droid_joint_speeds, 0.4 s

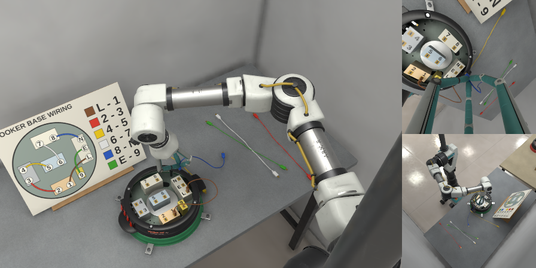R joints 101 22 -100 85 -96 99 -44, 573 -93 161, 11 -33 -94, 24 -91 35, 3, tips 0 -7 199, 7 4 200, -8 4 200. Torso joints 357. Base. Camera -43 217 1127, 54 -34 -77, -52 -85 1

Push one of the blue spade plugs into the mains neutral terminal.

[-0.07, -0.02, -0.03, -0.01, -0.05, -0.06, 0.04, 1.00, 0.000, 0.000, 0.000, -0.001, -0.001, 0.000, 0.001, -0.002, -0.001, 0.000, 0.000, 0.000, 0.000]
